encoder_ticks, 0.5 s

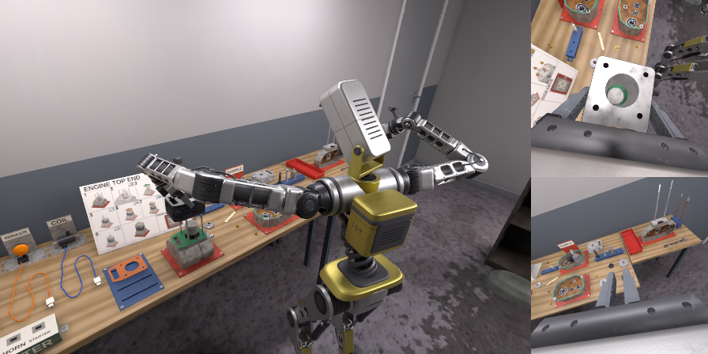R joints 68 100 -32 127 -85 64 24, 406 -346 449, 80 17 -57, 20 -98 0, 14. L joints -19 108 3 60 -36 91 -101, 378 555 289, 16 -50 -85, -95 -31 0, 98. Torso joints 413. Base. Camera -596 633 893, 81 -35 -47, -38 -93 4
2818,3183,1683,3498,1081,2778,2326,14,1832,3272,2086,2726,1633,3082,896,98,413,0,0,2048

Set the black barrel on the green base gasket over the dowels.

2819,3188,1679,3499,1084,2773,2324,14,1814,3250,2084,2740,1625,3048,883,88,414,0,0,2048
